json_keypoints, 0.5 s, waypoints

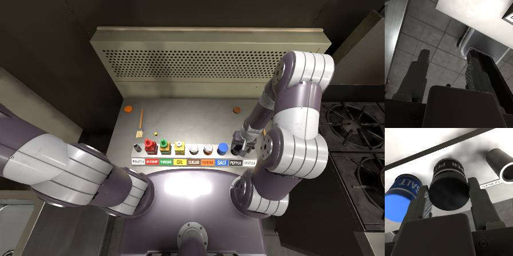R 304 -236 969, 1 0 -100, -18 -98 0, 49. L 169 456 1073, 0 -1 -100, 26 -97 1, 49. Base. Head 0 60. Camera 8 1 1683, 50 0 -87, 0 -100 0
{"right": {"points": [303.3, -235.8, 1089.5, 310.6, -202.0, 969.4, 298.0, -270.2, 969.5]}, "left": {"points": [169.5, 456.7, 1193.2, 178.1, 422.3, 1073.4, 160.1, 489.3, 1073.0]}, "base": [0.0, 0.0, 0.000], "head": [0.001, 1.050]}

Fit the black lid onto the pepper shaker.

{"right": {"points": [302.0, -234.5, 1073.9, 308.7, -206.1, 953.7, 297.8, -264.4, 954.0]}, "left": {"points": [169.1, 456.6, 1193.0, 177.3, 422.4, 1073.2, 159.3, 489.4, 1072.9]}, "base": [0.5, 0.0, 0.000]}
